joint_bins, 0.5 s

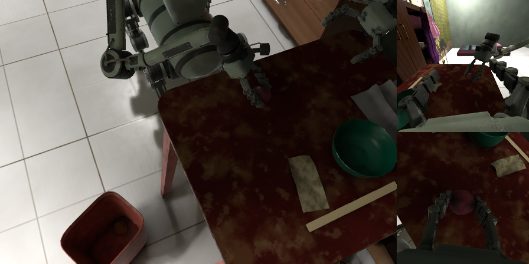R joints 51 21 -44 110 -133 87 16, 598 26 676, 46 44 -77, 69 -72 0, 56. L joints 44 39 -9 79 -57 86 -49, 614 205 840, 13 -99 -7, -98 -14 16, 116. Torso joints 121. Camera 1017 -394 1489, -41 21 -89, 40 92 4

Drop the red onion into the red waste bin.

130 164 163 141 152 143 126 103 128 128 128 128 128 128 128 255 128
